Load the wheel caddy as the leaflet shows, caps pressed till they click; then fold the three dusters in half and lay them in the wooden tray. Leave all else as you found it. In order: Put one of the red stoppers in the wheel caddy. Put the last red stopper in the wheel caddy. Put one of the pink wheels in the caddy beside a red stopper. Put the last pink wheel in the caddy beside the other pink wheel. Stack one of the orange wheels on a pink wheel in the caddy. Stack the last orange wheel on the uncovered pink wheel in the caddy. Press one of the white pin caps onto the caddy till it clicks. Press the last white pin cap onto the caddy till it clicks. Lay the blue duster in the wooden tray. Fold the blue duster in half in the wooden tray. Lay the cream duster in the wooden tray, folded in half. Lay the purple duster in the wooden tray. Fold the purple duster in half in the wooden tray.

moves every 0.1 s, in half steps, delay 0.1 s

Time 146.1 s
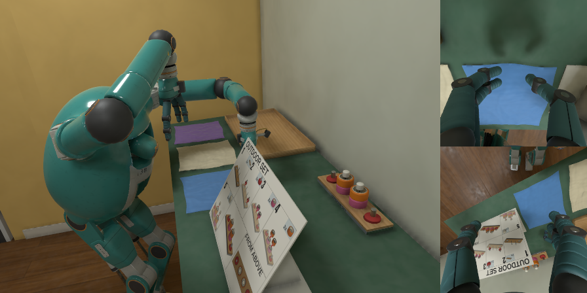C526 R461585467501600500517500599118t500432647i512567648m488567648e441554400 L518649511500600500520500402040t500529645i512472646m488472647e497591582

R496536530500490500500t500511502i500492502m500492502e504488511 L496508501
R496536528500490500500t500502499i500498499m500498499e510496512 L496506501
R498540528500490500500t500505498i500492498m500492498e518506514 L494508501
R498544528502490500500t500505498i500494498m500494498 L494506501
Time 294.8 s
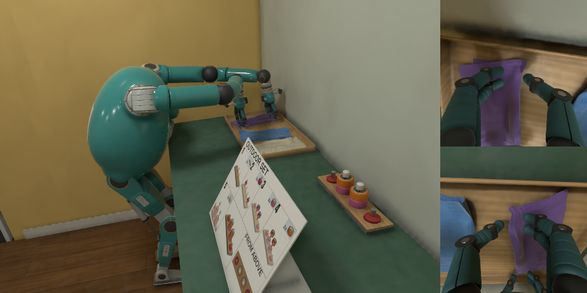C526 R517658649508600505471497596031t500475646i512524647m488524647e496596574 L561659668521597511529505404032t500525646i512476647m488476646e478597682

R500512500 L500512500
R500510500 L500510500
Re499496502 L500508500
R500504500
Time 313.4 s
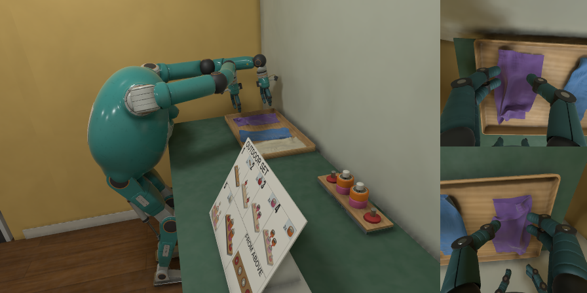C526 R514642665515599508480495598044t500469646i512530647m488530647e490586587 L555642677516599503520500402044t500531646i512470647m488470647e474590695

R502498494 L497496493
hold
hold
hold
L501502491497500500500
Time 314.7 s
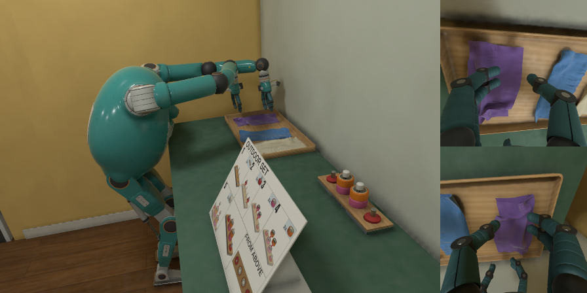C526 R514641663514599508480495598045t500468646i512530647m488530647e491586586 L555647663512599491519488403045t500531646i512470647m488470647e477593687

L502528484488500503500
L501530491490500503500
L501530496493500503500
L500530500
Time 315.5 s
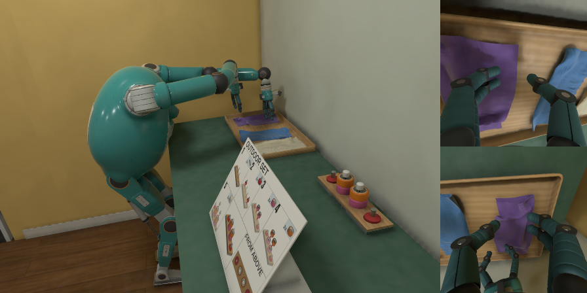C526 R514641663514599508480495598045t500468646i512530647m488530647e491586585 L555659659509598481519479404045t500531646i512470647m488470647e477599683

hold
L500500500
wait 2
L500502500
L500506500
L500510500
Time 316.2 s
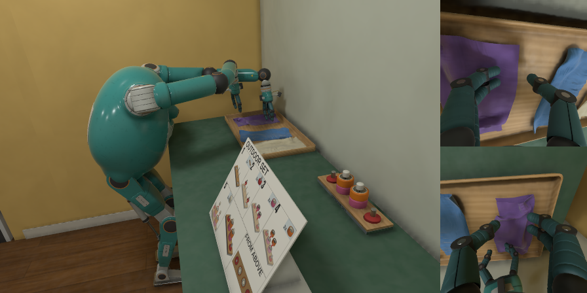C526 R514641663514599508480495598045t500468646i512530647m488530647e491586585 L555660659509598481519479404045t500531646i512470647m488470647e477599683

L500510500
hold
L499502502
L498500506
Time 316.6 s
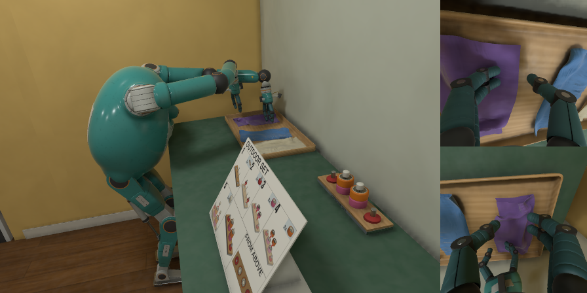C526 R514641663514599508480495598045t500468646i512530647m488530647e491586585 L555661659509598481519479404045t500531646i512470647m488470647e477600683

L499500509
L499500509
L497500510
L498500513
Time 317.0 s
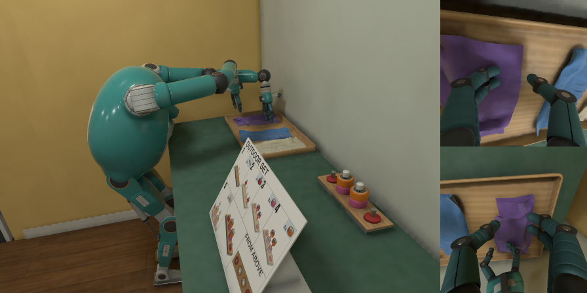C526 R514641663514599508480495598045t500468646i512530647m488530647e491586585 L555662660509598481519479404045t500531646i512470647m488470647e477600684

L498500516
L498500516
L498500513
L497500510
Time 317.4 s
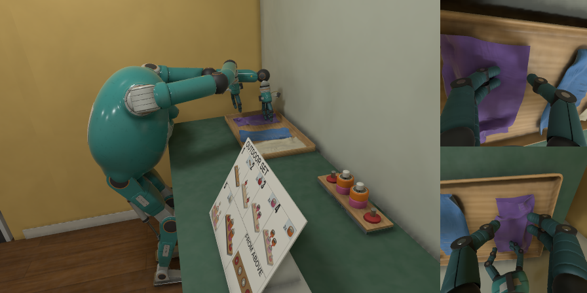C526 R514641663514599508480495598045t500468646i512530647m488530647e491586585 L555662663509598481519479404045t500531646i512470647m488470647e476600686

hold
L499500504
hold
hold
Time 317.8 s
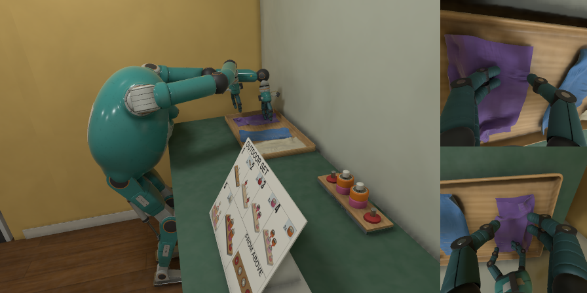C526 R514641663514599508480495598045t500468646i512530647m488530647e491586585 L554662665509598481519479404045t500531646i512470647m488470647e476601687

hold
L500502500
L500504500
hold
hold
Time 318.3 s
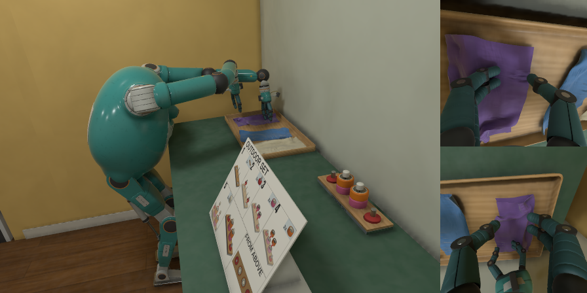C526 R514641663514599508480495598045t500468646i512530647m488530647e491586585 L554662665509598481519480404045t500531646i512470647m488470647e476601687

L500502503
L500502507
L499500509m500499500
L497500510
L499502512m500498500
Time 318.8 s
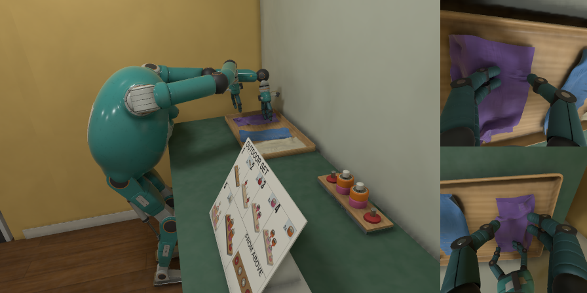C526 R514641663514599508480495598045t500468646i512530647m488530647e491586585 L554662666509598481519480404044t500531646i512470647m488471646e476601688

L498502513
L498500513m500497500
L497500510
L499500509
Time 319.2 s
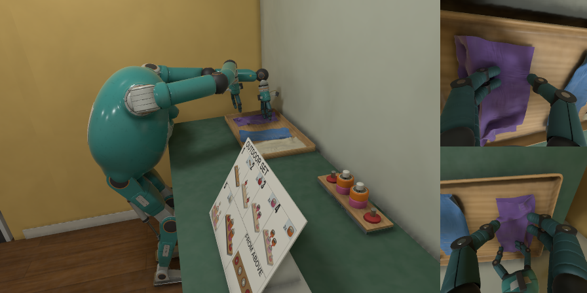C526 R514641663514599508480495598045t500468646i512530647m488530647e491586585 L554662669509598481519480404044t500531646i512470647m488471646e475601689

L500502507m500497501
L499502504
Li500499500
Lm500497501
hold
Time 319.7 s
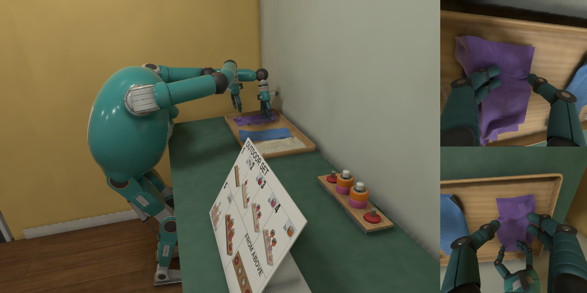C526 R514641663514599508480495598045t500468646i512530647m488530647e491586585 L553662670509598481519479404044t500531646i512470647m488470646e475601690

Lm500496501
L500500503
L499500504i500498500
L498502506
L499502509i500499500
L499502509
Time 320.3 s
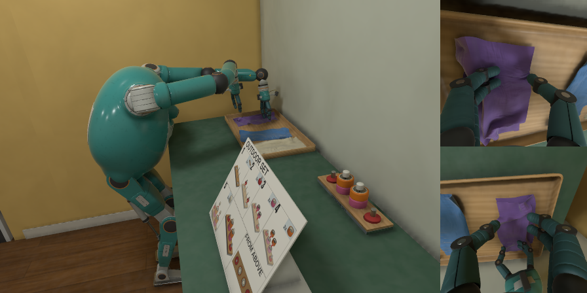C526 R514641663514599508480495598045t500468646i512530647m488530647e491586585 L553662671509598481519480404045t500531646i512469647m488470647e474601691

L500502510m500495501
L499502509
L499500509
Lm500494500
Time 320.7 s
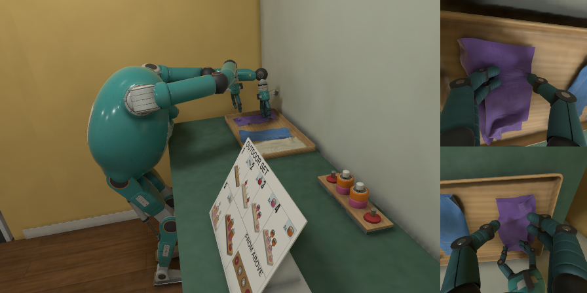C526 R514641663514599508480495598045t500468646i512530647m488530647e491586585 L553662673509598481519480404044t500531646i512469647m488471647e474601692

L499502504
L500502503
hold
Li500501500
Li500501500m500495501
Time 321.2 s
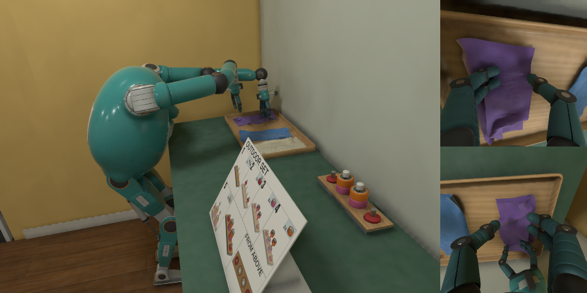C526 R514641663514599508480495598045t500468646i512530647m488530647e491586585 L553662673509598481519480404045t500531646i512470647m488469646e474601692

Li500501500
L499502502i500499500
L497502500i500499500
L493502503
L492502501
L490502500
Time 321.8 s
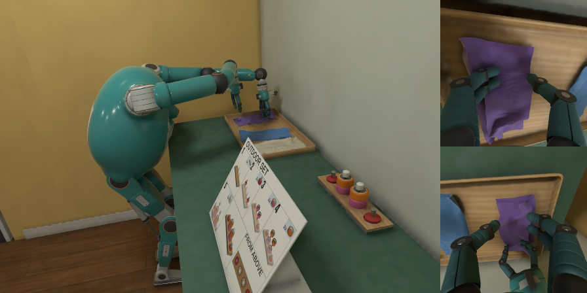C526 R514641663514599508480495598045t500468646i512530647m488530647e491586585 L552662674509598481519480404045t500531646i512469647m488469646e473601693

L490502500m500496501
L490502503
L492502501
L492502501m500497501
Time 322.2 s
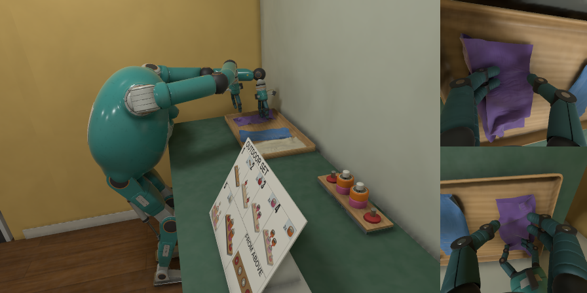C526 R514641663514599508480495598045t500468646i512530647m488530647e491586585 L550662674509598481519480404045t500531646i512469647m488469646e472602696

L493502500
L494502501
Lm500497501
L497502500
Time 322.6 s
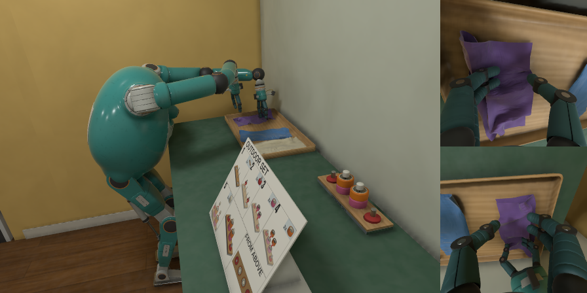C526 R514641663514599508480495598045t500468646i512530647m488530647e491586585 L549662674509598481519480404045t500531646i512469647m488469647e471602698

Lm500497501
hold
hold
R503504500t500501500i500499500m500499500 L500496500i500501500
R504510498499500502500t500503500i500497500m500497500 L500490500t500499500m500498501
